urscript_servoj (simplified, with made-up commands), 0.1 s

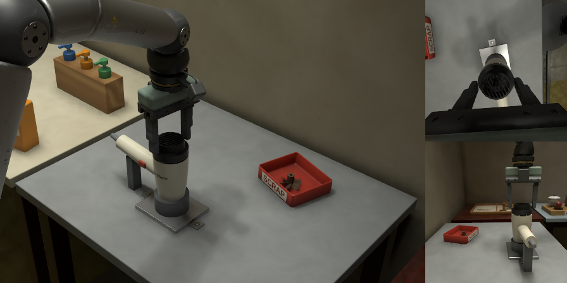R joints -3 21 8 95 -3 64 -72, 544 86 174, 0 0 -100, -100 10 0, 68. Torso joints 429. Camera -128 -620 804, 63 56 -55, 67 -74 2
servoj([-0.0520, 0.3683, 0.1482, 1.6580, -0.0550, 1.1203, -1.2594])
rq_move(97)
set_torso([0.429])

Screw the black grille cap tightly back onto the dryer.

servoj([0.0179, 0.3738, 0.2378, 1.6576, -0.0925, 1.1239, -1.7013])
